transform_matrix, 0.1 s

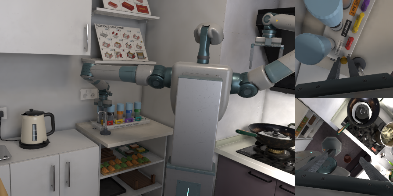R 174 -331 569, 0 0 -100, -13 -99 0, 128. L 404 700 71, 0 1 -100, -15 -99 -1, 25. Base. Camera -1409 -33 651, 96 21 -19, 23 -97 6
right matrix: 0.992 -0.130 -0.003 0.174 -0.130 -0.992 -0.001 -0.331 -0.003 0.001 -1.000 0.569; gripper: 0.128
left matrix: 0.988 -0.154 0.002 0.404 -0.154 -0.988 0.006 0.700 0.001 -0.007 -1.000 0.071; gripper: 0.025
base: 0.000 0.000 0.000

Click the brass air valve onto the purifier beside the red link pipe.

right matrix: 0.992 -0.130 -0.003 0.174 -0.130 -0.992 0.000 -0.331 -0.003 0.001 -1.000 0.568
left matrix: 0.988 -0.155 -0.001 0.403 -0.155 -0.988 0.006 0.698 -0.002 -0.006 -1.000 0.049; gripper: 0.012
